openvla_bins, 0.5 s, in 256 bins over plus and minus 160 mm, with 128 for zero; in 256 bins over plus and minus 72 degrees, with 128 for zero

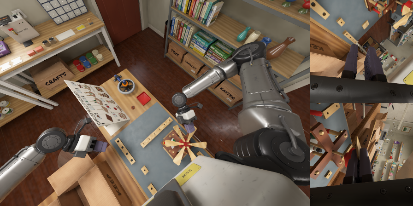R 190 141 548, 38 92 7, 39 -9 -92, 1. L -235 197 462, 69 41 60, 72 -32 -61, 16. Base. Head -35 68. Camera 834, 0 -38 -93

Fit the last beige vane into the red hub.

120 127 134 128 122 115 0 128 128 128 128 128 128 44 128 128 128 128 128
